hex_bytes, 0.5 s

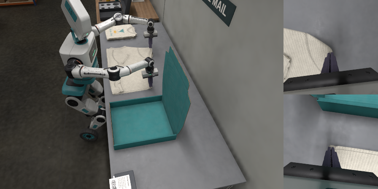R 85 1149 1133, 9 100 1, -98 9 -20, 3. L 96 1103 1648, 2 100 0, 98 -2 20, 2. Base. Camera 1181, 1 75 67, 100 -1 0

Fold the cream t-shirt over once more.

7FA88C7249177E9806FFF7F96455687C481D803FFF800800800
